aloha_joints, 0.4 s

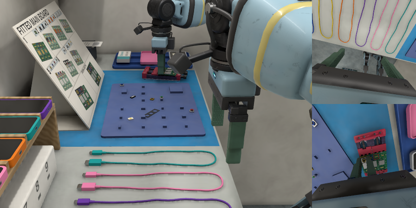R joints 109 72 -70 105 88 -99 44, 475 -427 38, -1 -1 -100, -21 -98 1, 15. L joints 137 54 -83 124 109 -101 72, 404 226 142, 0 0 -100, 0 -100 0, 110. Torso joints 339. Base. Camera 537 722 426, -3 -91 -41, -100 4 0
[2.389, 0.940, -1.441, 2.164, 1.897, -1.762, 1.265, 1.00, 1.899, 1.260, -1.221, 1.830, 1.539, -1.731, 0.765, 0.14, 0.339, 0.000, 0.000, 0.000]

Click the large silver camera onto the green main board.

[2.389, 0.940, -1.441, 2.164, 1.897, -1.762, 1.265, 1.00, 1.901, 1.260, -1.220, 1.830, 1.540, -1.734, 0.765, 0.26, 0.339, 0.000, 0.000, 0.000]
